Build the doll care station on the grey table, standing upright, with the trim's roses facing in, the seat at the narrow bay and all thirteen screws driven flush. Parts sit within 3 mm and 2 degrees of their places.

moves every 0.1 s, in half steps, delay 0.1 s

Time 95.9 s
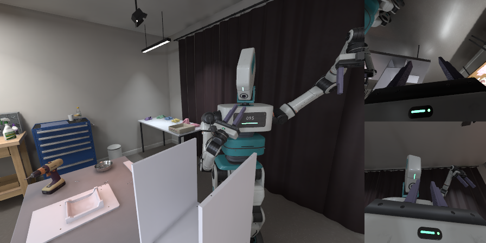C512 R575526453560430538567519428036e534625481 L686512419483594470588500452090e717502488

R499544498e500544500 L500544500e500544500
R500552500e501544506 L500552500e505548501
R500548500e501542506 L500550500e505546501
R500542500e500540500 L500542500e502542499
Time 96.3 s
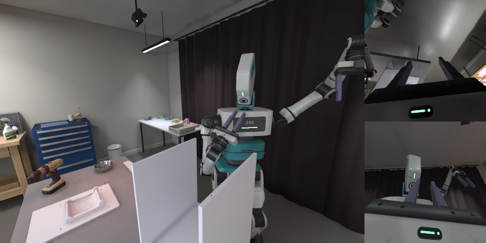C512 R575537452560430538567519428036e534636482 L686523419483594470588500452090e718514488

R500540500e499540498 L500540500e499540498
R500540500e499540498 L500540500e498540501
R501534502e500538496 L500534500e496536500
R501522502e498532489 L500522500e492528498
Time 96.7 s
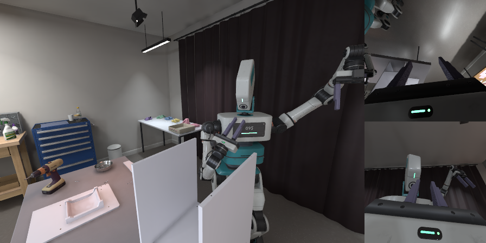C512 R575545452560430538567519428036e534645481 L686532419483594470588500452090e718522488

Re499516491
hold
hold
hold
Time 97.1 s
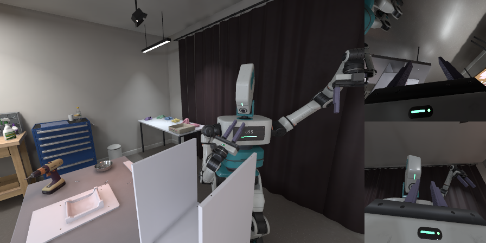C512 R575547453560430538567518428036e534647480 L686533419483594470588500452090e717524488

hold
R510488466515504498504
R521476427529508494500
R531472395543514493500
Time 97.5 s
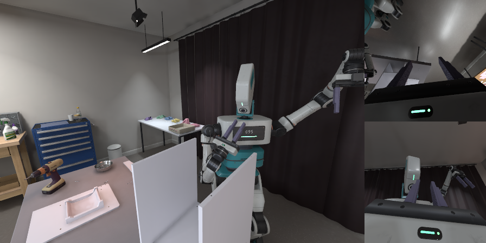C512 R576546450560428534567521428036e534647480 L686533419483594470588500452090e717524488

R536476373551518492500
R535490360556522492500
R533506357557524494500
R525520371551524495500e509502507
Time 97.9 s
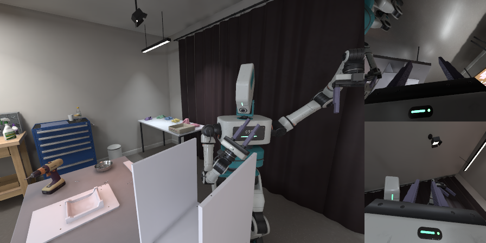C512 R584541420557418494559546433040e538647479 L686533419483594470588500452090e717524488

R518528389545524497500
R511528414536520497500
R508522439525514499500
R504514467514508501500
